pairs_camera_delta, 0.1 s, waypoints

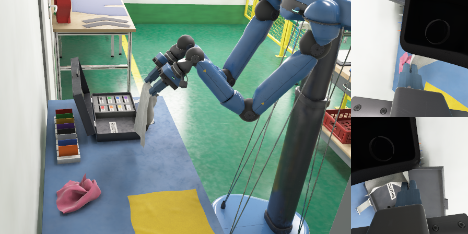R -117 -156 1775, -72 69 11, -63 -58 -52, 2. L -93 -103 1687, -76 60 26, 63 58 52, 2. Base. Camera 1102, 8 -86 -50

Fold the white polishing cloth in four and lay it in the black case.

R: position x=+11 y=+0 z=+1 rotation rx=-0.1 ry=-0.1 rz=+0.2 grip=+1 | L: position x=+10 y=+0 z=+2 rotation rx=-0.1 ry=-0.2 rz=+0.2 grip=+1 | base forward=+0 left=+0 turn_left=+0.0
